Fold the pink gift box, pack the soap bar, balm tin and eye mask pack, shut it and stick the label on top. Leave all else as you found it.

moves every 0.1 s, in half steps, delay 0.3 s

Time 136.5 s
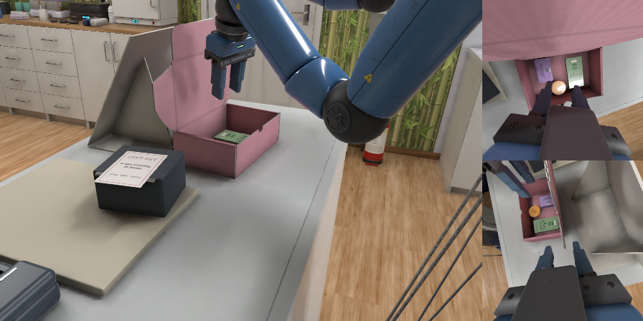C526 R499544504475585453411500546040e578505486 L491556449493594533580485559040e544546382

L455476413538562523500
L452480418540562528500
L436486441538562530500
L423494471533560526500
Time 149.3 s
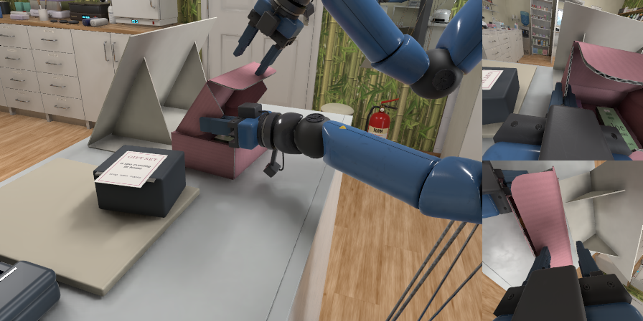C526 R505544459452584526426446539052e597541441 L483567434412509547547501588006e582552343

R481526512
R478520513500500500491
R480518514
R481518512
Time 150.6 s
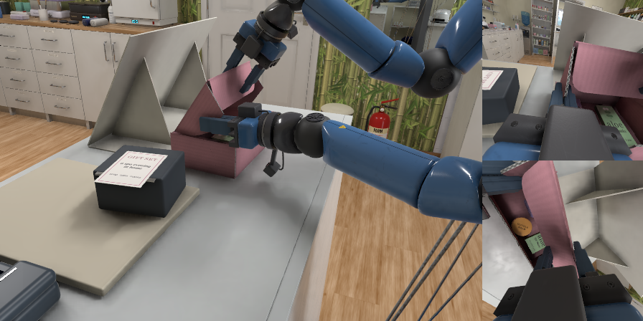C526 R498555463452584526426446539043e597541442 L483567435412509546547501588006e582552344

hold
hold
hold
hold
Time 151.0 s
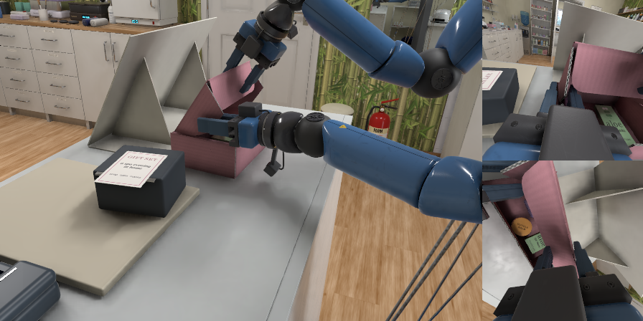C526 R498555463452584526426446539043e597541442 L483567435412509547547501588024e582552343

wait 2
L507500496
L538496480
L566492465
L579492455
R502502500500500502492 L581492456
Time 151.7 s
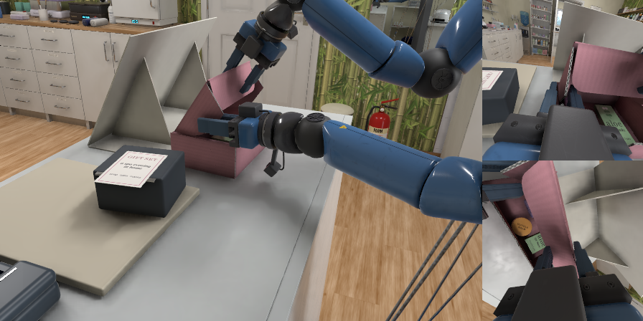C526 R498555463452584526426446539043e597541442 L484567434412509547547501588024e583552343

R509510496501492504500 L578492457
R516522492504486507500 L571492464
R521532491504490509500 L540494479
R521536491504498507500 L512498493
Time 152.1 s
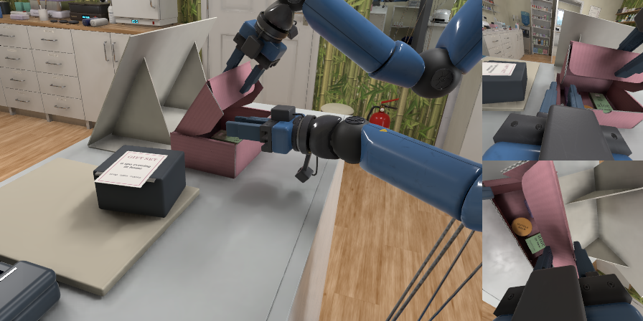C526 R498555463452584526426445539044e598542442 L500566425412509547547501588024e587547327

R516540492503500505497
R512542493501500504500
R507542496
R505536497 L498500501
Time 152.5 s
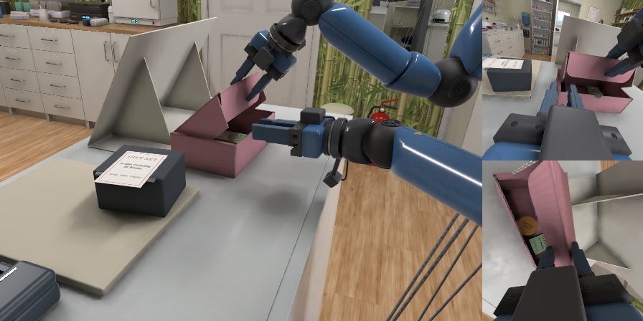C526 R503560461445579525428439533035e609547441 L510564420412509547547501588024e584544318

R505522497
R502510499
hold
hold
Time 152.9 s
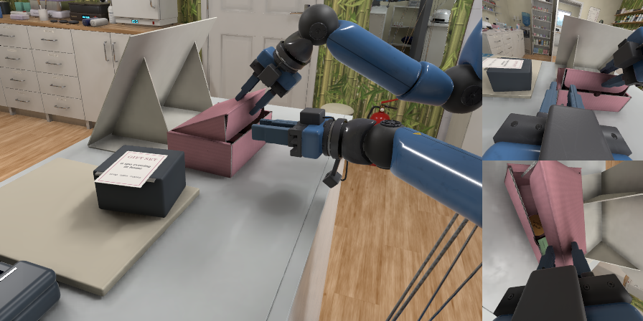C526 R505568460443578525429438533035e613549440 L509564420412509547547501588024e584544318

hold
R508506494494502484517
R517508490487504470529
R519510488484502465500
R519514488482500463531
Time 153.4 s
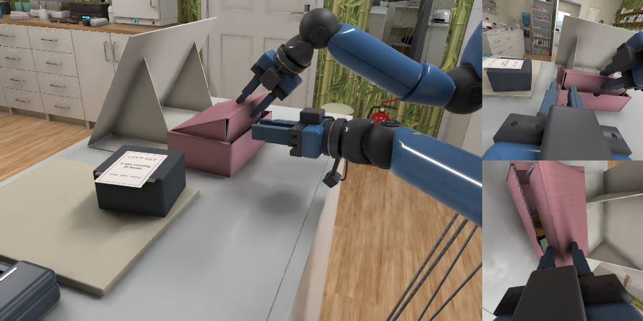C526 R506568460445579525428439533035e612548440 L509564420412509547547501588024e584544318

R516516492481500460500
R512518495481500460500
R507522498482500463500
R504522499485500468500
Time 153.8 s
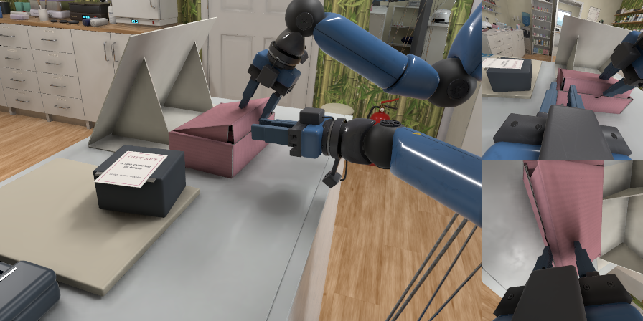C526 R510571457468593515416464540059e601544442 L509564420412509547547501588024e584544318

R502520500490500481500
R502526500
R502528500
hold
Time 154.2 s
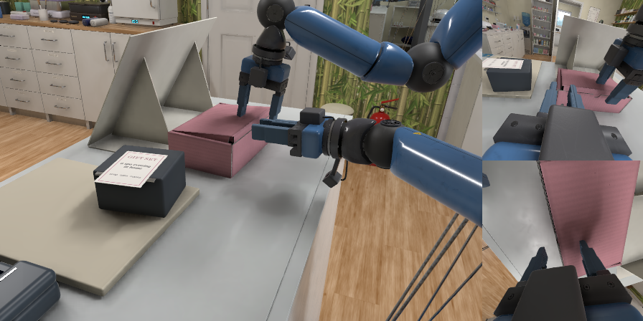C526 R511573457491600504410491543065e592537445 L510564420412509547547501588024e584544318

R502528500498500493500
hold
hold
L482504506497500485483
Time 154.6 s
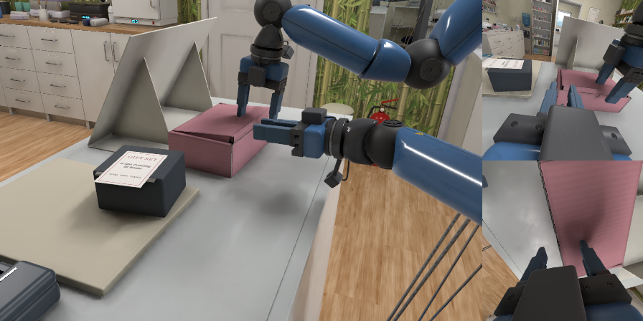C526 R511573456490599504410490543066e592538445 L510564420412509547547501588024e584544318

L471504509497500470476
L467502510498502465500
L467502509497504462500
L467502510497504462500
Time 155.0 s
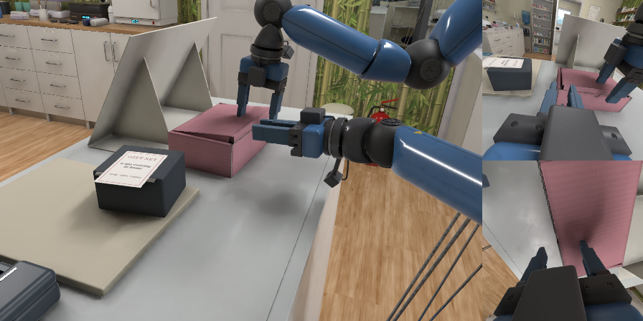C526 R511573456490599504410489543066e592538445 L508565420413516547547498588024e587544320

L469502511498504465500
L469504511498504465500
L468504513497504462500
L468504513497504462500
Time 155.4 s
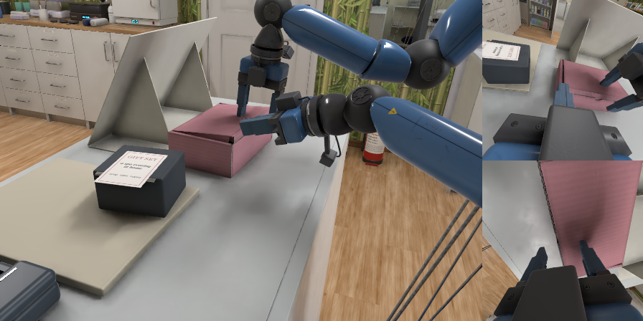C526 R511573456490599504410489543066e592538445 L501564422421539548547487587000e592547329

L470508511496504464500
L470512511496504464500
L472516512496502466500
L474520512
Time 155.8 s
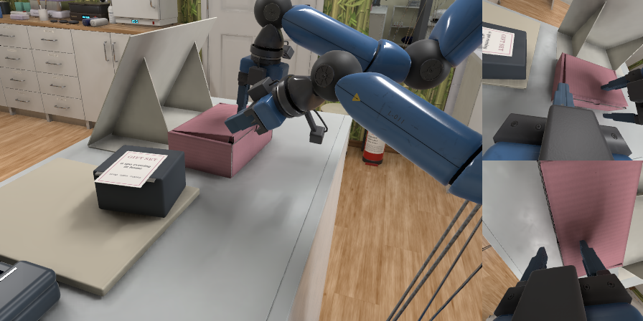C526 R511573457490599504410489543066e592538445 L496565423434557549545477586000e589550340

L479522511499500494500
L486526505
L493526502
L495524503
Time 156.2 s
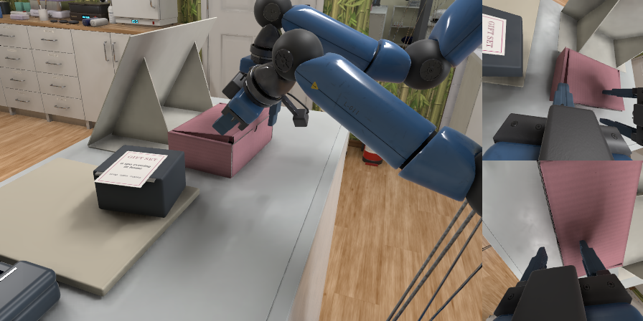C526 R511573457490599504410489543066e592538445 L490568426449570549541469586000e580553351

L495520503
L496516501
R502526500 L498512501
R502512500
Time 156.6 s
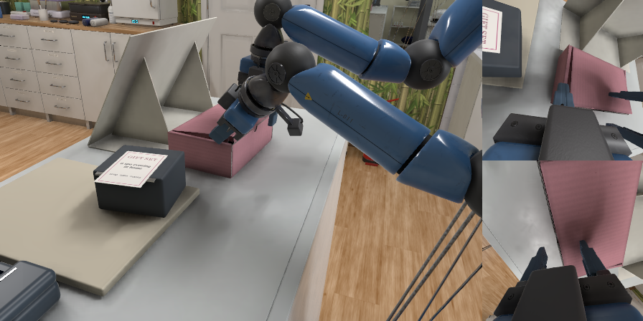C526 R511573457490599504410489543066e592538445 L490573426449570549540469586000e580553351

R502496500
R502480500
R500468502500500500480 L496508501
R505474505505500512500
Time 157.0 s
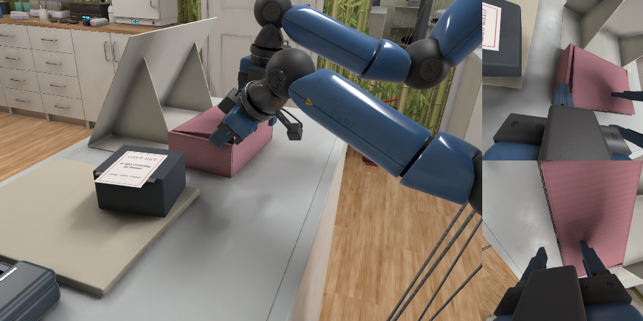C526 R511573456492600504410491543066e591538445 L490574426449570550540469586000e581553350

R510490509511500521468 L498508501498500500500
R514498510514500528500
R514498512513500530500
R513500513514500528500
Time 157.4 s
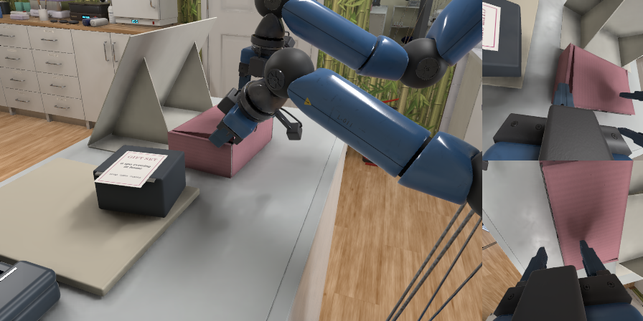C526 R513568457487599506411486542060e595540444 L489574426449570550541468586000e581553350

R513500513514500528500
R513500513514500528500
R513502513514500528500
R507506514513502530500
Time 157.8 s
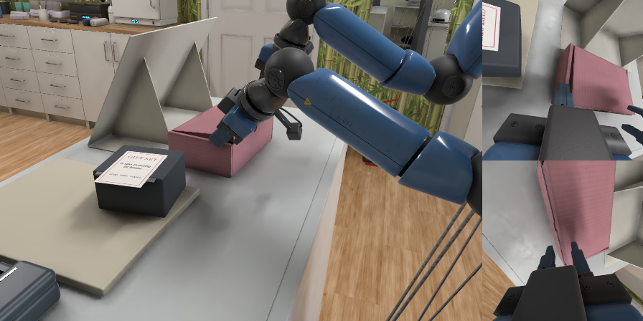C526 R516568460466593516416462540034e609547442 L489574426449570550541469586000e581553350

R501508513514502528500
R495512511511500521500
R490514508507500514500
R493510504504500507500
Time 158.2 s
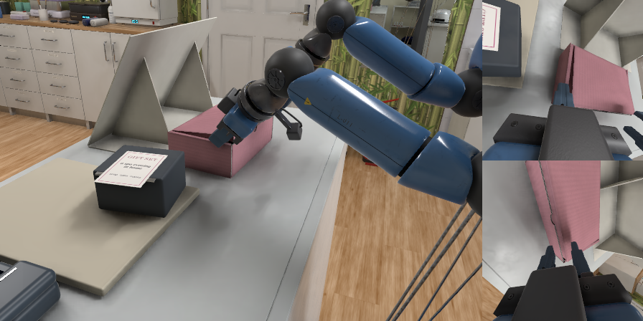C526 R518568462449582524426443536034e621551441 L489574426449570550541469586000e581553350

R496504501
hold
hold
R490506506498500500497 L498512501
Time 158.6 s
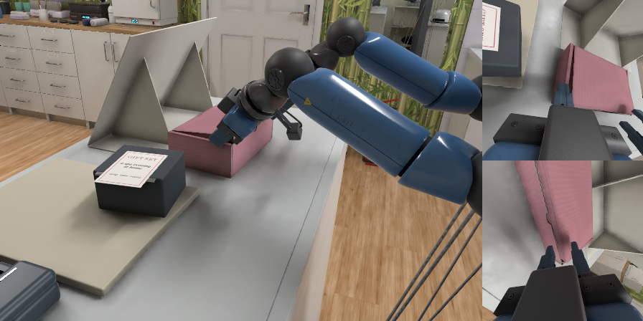C526 R517570464440574529433433532034e628552440 L489574426449570550541469586000e581553350

R483512510498500500496 L498514501
R483514510500500500500
R486512507
hold
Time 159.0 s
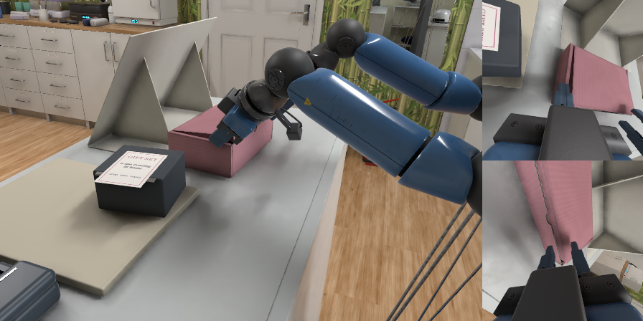C526 R516570464440574529433433532034e627552440 L489574426449570550541469586000e581553350

L498514501
R498502501500500500494
hold
R498502501500500500494
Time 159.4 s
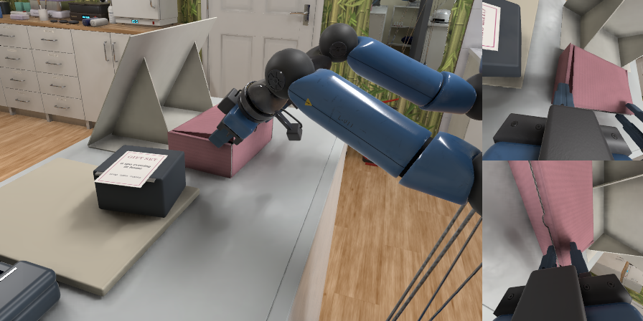C526 R514572465439574529433433532030e625552440 L489574426449570550541468586000e581553350

hold
R498500501500500500494
hold
R498502501500500500496
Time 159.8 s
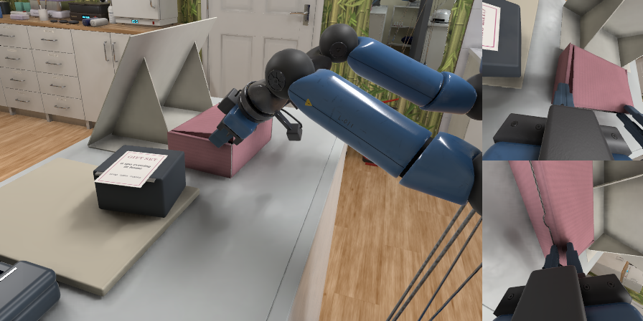C526 R514573465439574529433433532018e625552440 L489574426449570550541468586000e581553350

hold
R498506501499500498497
hold
R495508503
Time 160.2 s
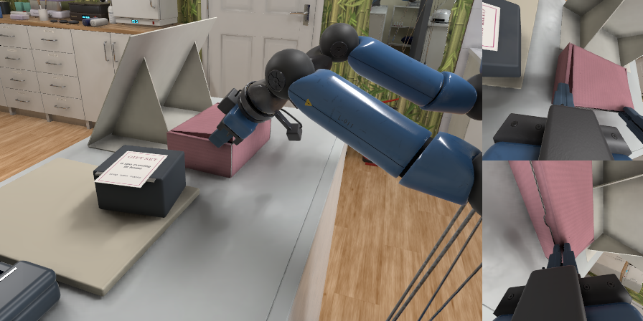C526 R514572465439574529434432532006e626552440 L489574426449569550541468586000e581553350

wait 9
R495506503
R495502503
R495496503
R493488504
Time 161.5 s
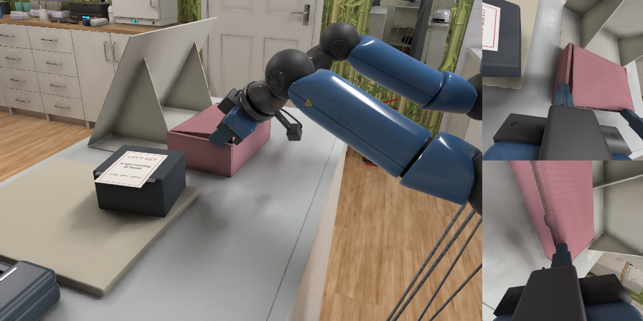C526 R514572465439574528433433532000e625552440 L489574426448569550541468586000e581553350

R493484504500500498500
R493480502499500496500
R491478502497500495500
R491480504496500493500
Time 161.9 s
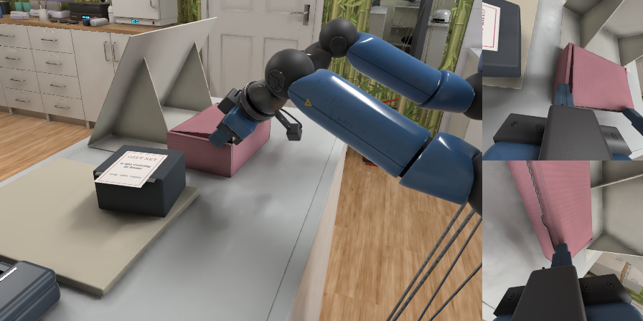C526 R514570466440574529433433532000e624552441 L489574426449570550541468586000e581553350

R493482504496500491500
R495488503
hold
hold
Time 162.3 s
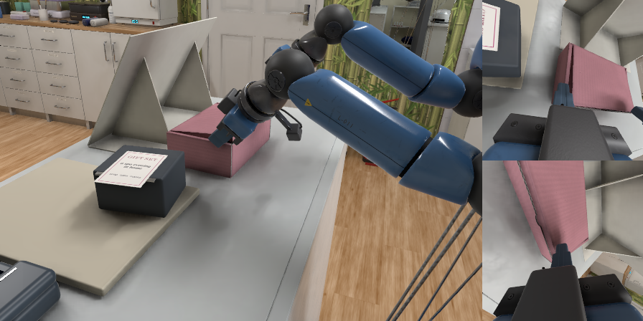C526 R512565466444578527429438534000e618550442 L489574426449570550541468586000e581553350

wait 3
R496504501
R495504503
hold
hold
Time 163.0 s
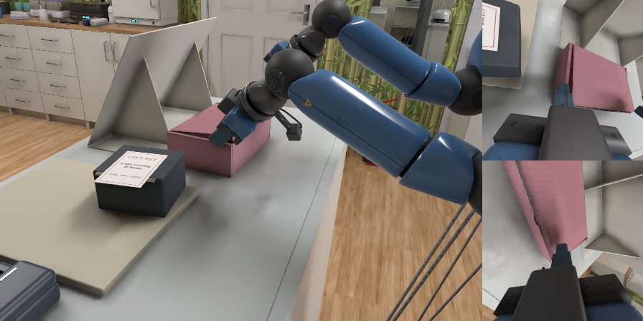C526 R512564466444579527429438534000e617550442 L489574426449570550541468586000e581553350

hold
R498504493499500498520 L500500500497496497500
R499506487499500498540 L498488501497494497500
R499508485499498498500 L484482508
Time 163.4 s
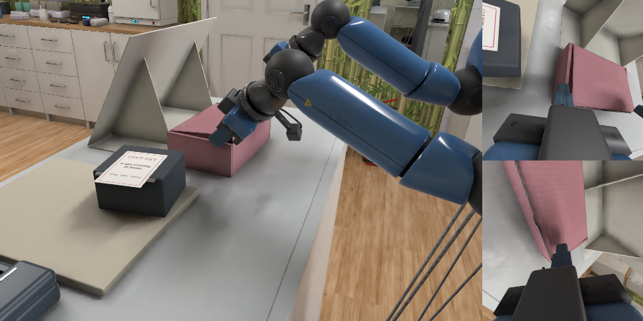C526 R512564466444579527429438534000e617550442 L489574426449570550541468586000e581553350

R501508486499498498540 L468486513
R501508486499498498540 L461498515
R499510487 L465508516
R496512491499498498500 L479514511
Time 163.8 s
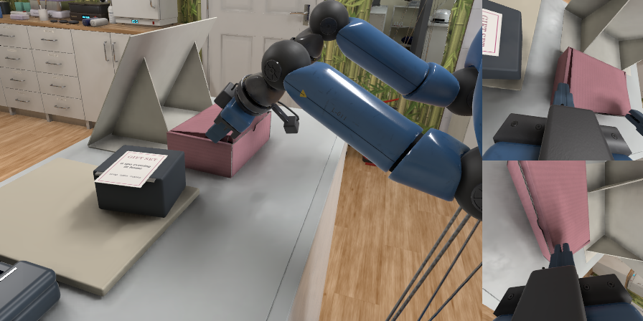C526 R512566464445580525428440534011e617550441 L487571427448571548538469587000e579553352

R497514495 L491520502
R498514500499498498500 L500524500
R498514500 L502528499
R496510501500500498500 L502528499
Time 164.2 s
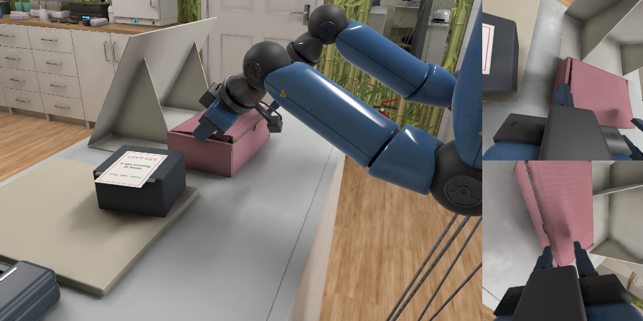C526 R511568462446581524426441533044e617550441 L481573430448571548538469587000e573554356

L500528498497500497500
hold
hold
hold
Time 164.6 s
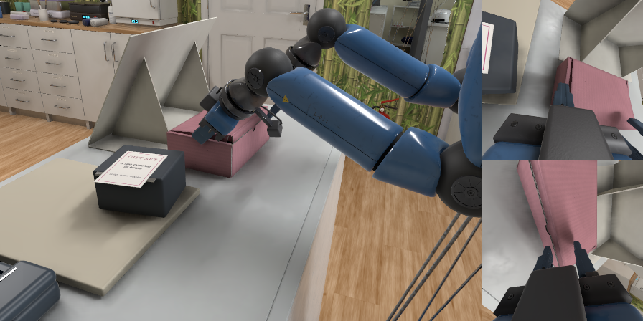C526 R512570461447582524425442533044e617550441 L481574430446569549539468587000e574554356

hold
hold
R495500503
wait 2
R496502501
hold
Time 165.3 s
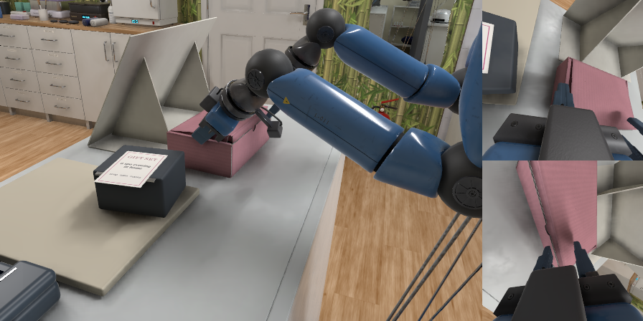C526 R511570462447582524425442533044e616550441 L481574430446568550539468586000e574554356

R493502502
R486504505
R484504506
R484502506
R488502505
R491504504
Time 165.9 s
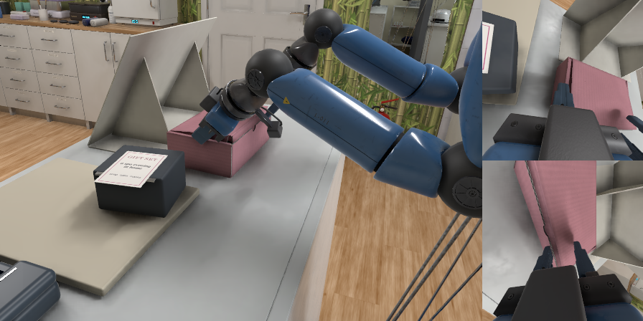C526 R510571462447582524425442533044e615549441 L481574430446568550539468586000e574554356

R491504504
hold
R493500504500498500500
R493498504
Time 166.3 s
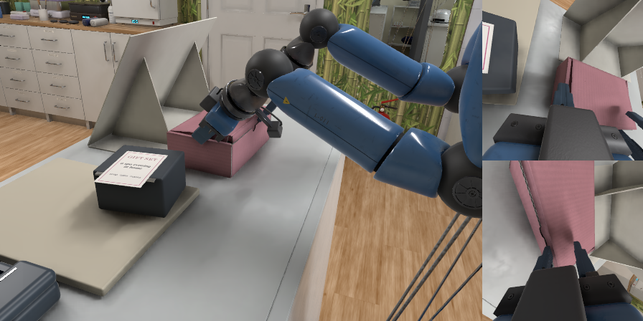C526 R508571463447582524425442533044e614549441 L481574430446568550539468586000e574554356

R491494504
R491490504
R490486506
R488484505
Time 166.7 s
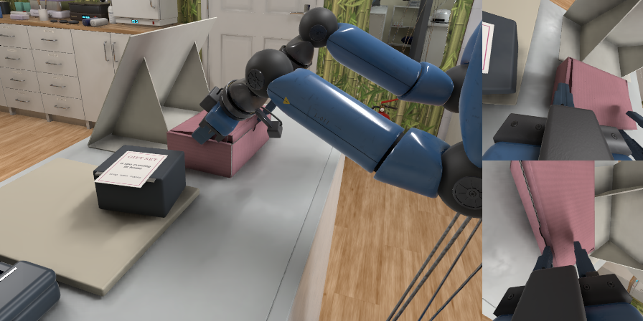C526 R508570463448582523425443533044e613549442 L481574430446568550539468586000e574554356

R488484505
R488484505
R488484505
R488482505
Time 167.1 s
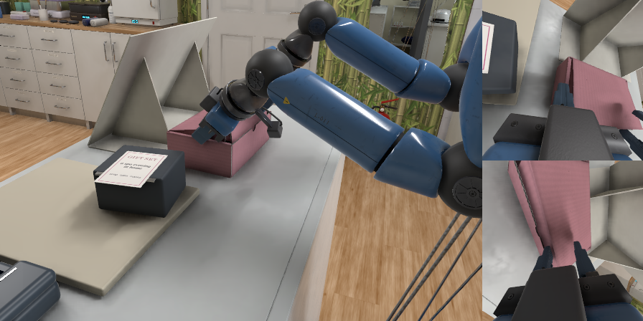C526 R507567463448582523425443533044e612548442 L481574430446568550539468586000e574554356

R488486505
hold
hold
hold
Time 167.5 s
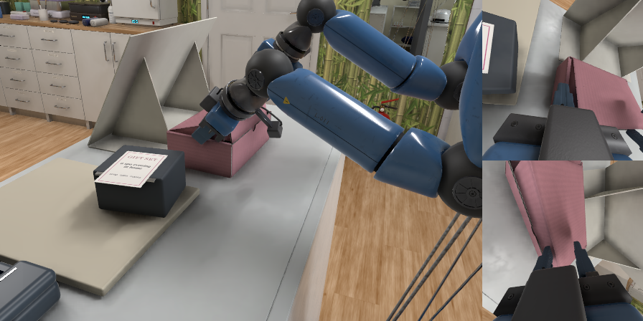C526 R506563464448582523425443533044e609547442 L481574430446568550539468586000e574554356

R500502500
R506500499500500502508
R512496503
R513496507500500500512
R509512514501500502500
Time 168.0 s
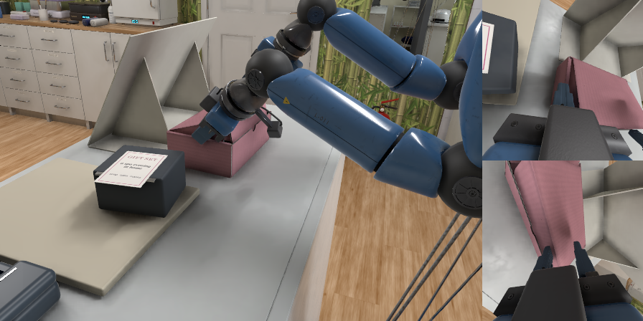C526 R507562463447582523425442533044e610548442 L481574430446568550539468586000e574554356

R506532518503502505497
R504538515
R501534513500500502500
R491522510
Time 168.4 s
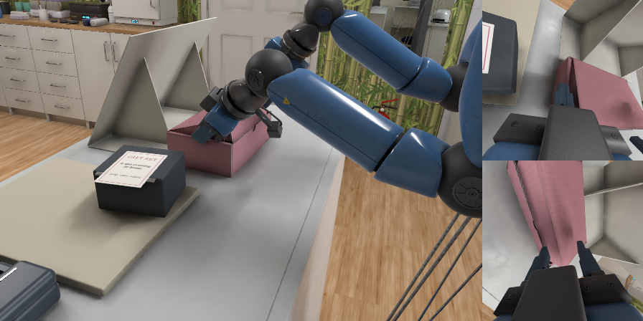C526 R510565466445580524427440532056e614549442 L481574430446568550539468586000e574554356

R483510510500500500493
R484504508
R486502505500500500493
R486498505
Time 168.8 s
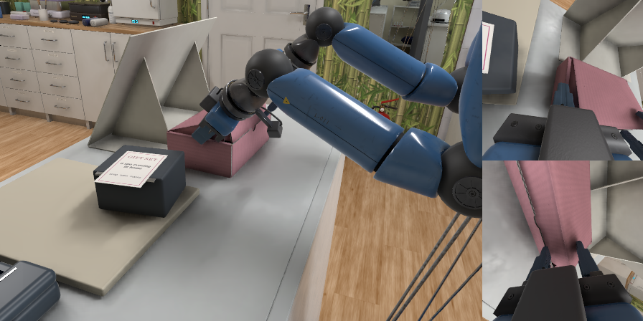C526 R510569468444580524427440532046e616550442 L481574430446568550539468586000e574554356

R486492505500500500494
R484484506499500498496
R484478506499500496497
R482470508499500496500
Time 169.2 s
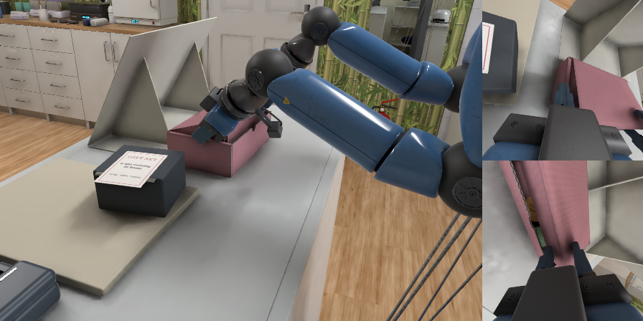C526 R508568468444580524427439532034e614549443 L481574430446568550539468586000e574554356

R479468509499500496493
R475468510497500495500
R475470510496500493497
R475474510496500493500
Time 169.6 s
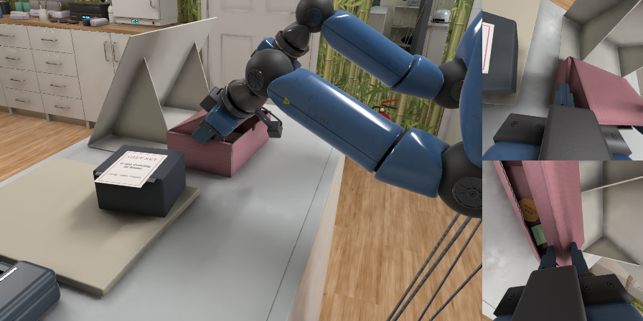C526 R505562470447582523425442533028e608546444 L481574430446568550539468586000e574554356

R475476510496500491500
R475480510496500491500
R477484511496500493500
R482492508
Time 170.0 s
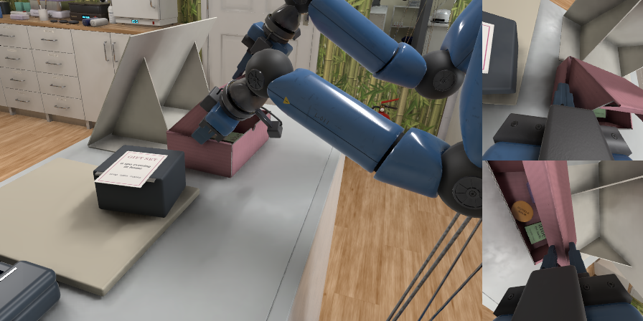C526 R501555471452585521422448534026e598542447 L481574430446568550539468586000e574554356

hold
hold
hold
R491506504500500498497 L502510499
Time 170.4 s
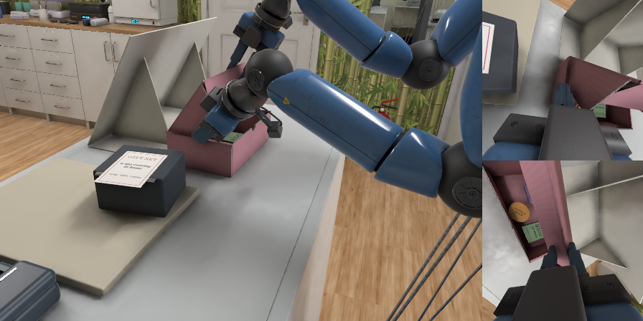C526 R499552472455587519420451535026e594539448 L481574430446568550539468586000e574554356

R488508505499500496494 L504492499
R488508505497500495500 L509480498
R491506504 L518474492
R496502501499500498500 L537482482494502499500
L550490479490504498500
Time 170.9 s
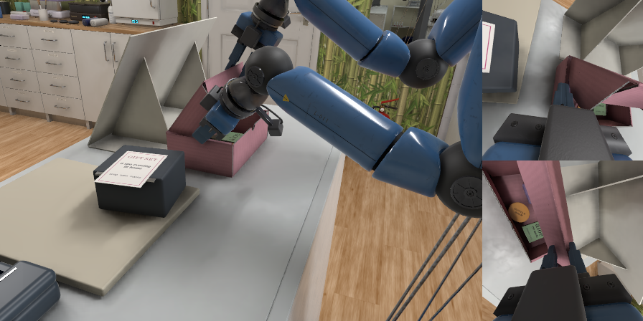C526 R497553473457588519419453535021e592537449 L481573430448570548538469587000e574554356

L555494486484510496500
L551496500478514497500
R500500500 L541498524476516496500
L530500546476516496500
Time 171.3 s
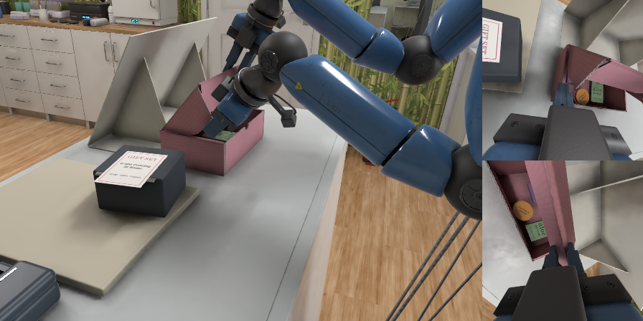C526 R496553473458589518418455536021e591537449 L490569427450573546540473588000e578553352

L521500557477516494500
L521500559475516494500
L519502558474516496500
L517504556478516497500
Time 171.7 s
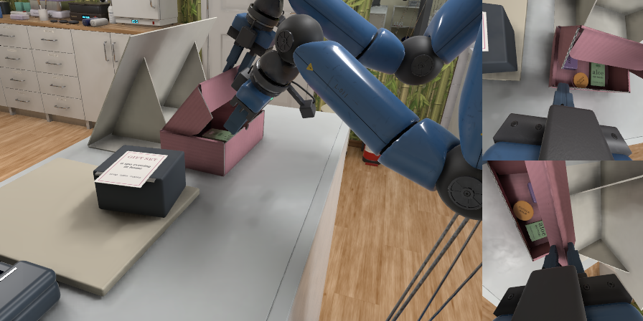C526 R497553473458589518418455536021e591537449 L497569431455581539548485586000e573554356

L510516552488510497500
L500530543
L491544531
L482550522
